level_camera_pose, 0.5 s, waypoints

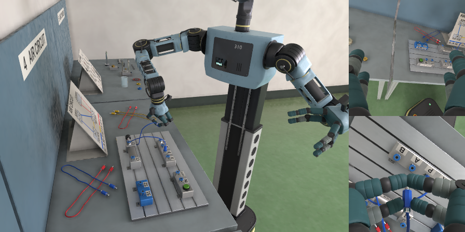R -40 597 1080, 11 98 16, 79 1 -61, 0, tips 19 -5 107, 19 5 107, -19 12 107, -19 -11 108. L 401 370 657, -89 44 -10, -24 -28 93, 112, tips 19 66 131, 19 -66 131, -19 -66 131, -19 66 131. Base. Camera 1586, 2 45 89, 100 -4 0
R490649520511598516579501439000t500500500i500500500m500500500r500500500 L600592414411544490476472593112t500500500i500500500m500500500r500500500 B500500500

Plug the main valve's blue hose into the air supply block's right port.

R480655469484597484571500430000t500507495i500489491m500487490r500513490 L600593414410544490476472593112
